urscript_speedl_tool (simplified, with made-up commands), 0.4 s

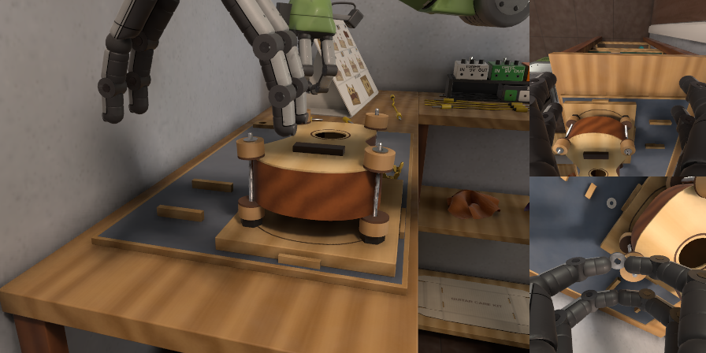R 57 131 745, -9 100 -3, 35 0 -94, 11, tips 19 -13 131, 18 14 130, -18 6 129, -18 -6 129. L -48 73 361, 0 100 0, -95 0 30, 126, tips 18 71 147, 18 -71 147, -18 -71 147, -18 71 147. Base. Camera 293, 0 34 94, 100 0 0

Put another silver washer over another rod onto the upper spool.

right: speedl(in_tool([-0.069, 0.042, -0.006, 0.00, 0.00, 0.00]), a=5)
right: rq_move(255)
right: set_thumb([0.000, 0.000, 0.000])
right: set_index([0.000, 0.000, 0.000])
right: set_middle([0.000, 0.000, 0.000])
right: set_ring([0.000, 0.000, 0.000])
left: speedl(in_tool([0.001, 0.000, 0.000, 0.00, 0.00, 0.00]), a=5)
left: rq_move(1)
left: set_thumb([0.000, 0.000, 0.000])
left: set_index([0.000, 0.000, 0.000])
left: set_middle([0.000, 0.000, 0.000])
left: set_ring([0.000, 0.000, 0.000])
set_base([0.000, 0.000, 0.000])
